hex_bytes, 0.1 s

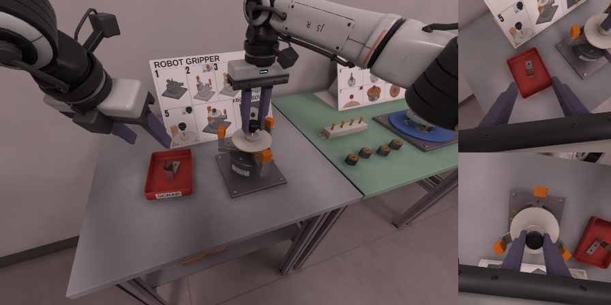R 64 301 426, 0 100 0, -95 0 -30, 32. L -172 260 321, 8 88 46, 99 0 -16, 70. Head -1 43. Camera 475, 0 68 73, 100 0 0

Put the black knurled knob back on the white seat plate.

801801820800800811FF1800800800800800800749800800
